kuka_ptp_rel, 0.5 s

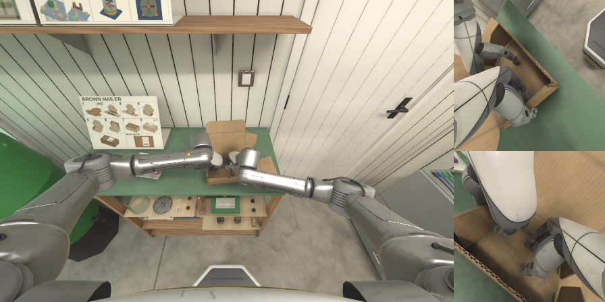R joints 41 31 -69 99 18 -60 68, 612 -18 18, -4 11 -99, 96 28 -1, 34, tips 14 25 134, 25 76 135, 7 74 134, -11 77 131. L joints 52 36 -73 103 50 -69 -13, 597 94 37, 19 44 -88, -10 90 43, 8, tips 16 -35 132, 17 -70 134, 7 -49 68, -11 -46 60. Torso joints 858. Base. Head 0 48. Camera 134 0 695, 67 0 -74, 0 -100 0

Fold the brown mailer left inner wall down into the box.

R: PTP_REL {A1 -0.43, A2 -0.72, A3 -0.21, A4 -2.00, A5 -0.38, A6 1.44, A7 -0.33}
R: GRIP(26.6)
R: SET_thumb({thumb_x -0.1, thumb_y 8.2, thumb_z -1.4})
R: SET_index({index_x -1.0, index_y -5.4, index_z -0.5})
R: SET_middle({middle_x 0.0, middle_y -1.1, middle_z -0.1})
L: PTP_REL {A1 0.14, A2 -0.21, A3 0.03, A4 -0.64, A5 0.36, A6 0.17, A7 -0.39}
L: GRIP(0.1)
